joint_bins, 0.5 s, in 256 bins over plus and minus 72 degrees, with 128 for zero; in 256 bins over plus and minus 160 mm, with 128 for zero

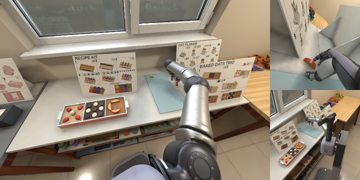R joints 101 56 50 47 -102 -82 127, 484 -589 42, 16 -13 -98, -65 -76 0, 25, tips 13 13 104, 13 66 105, 5 37 62, -9 33 55. Torso joints 658. Base. Head -26 49. Camera 121 -36 568, 59 -28 -76, -43 -90 0

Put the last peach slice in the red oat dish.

129 129 127 129 127 128 127 79 128 128 128 128 128 128 128 128 128 128 128 128 128 128 128 128 128 128
